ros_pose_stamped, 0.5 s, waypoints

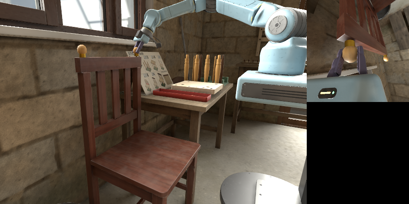R 699 50 905, 24 43 -87, -88 48 -1, 32. Camera 115 872 892, 49 -83 -25, -86 -51 1
pose: {position: {x: 0.6993, y: 0.0501, z: 0.9054}, orientation: {x: -0.492, y: 0.832, z: 0.127, w: 0.222}}
gripper: {position: 0.0320}

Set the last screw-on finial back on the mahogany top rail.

pose: {position: {x: 0.7014, y: 0.0519, z: 0.9014}, orientation: {x: -0.396, y: 0.882, z: 0.102, w: 0.236}}
gripper: {position: 0.0005}
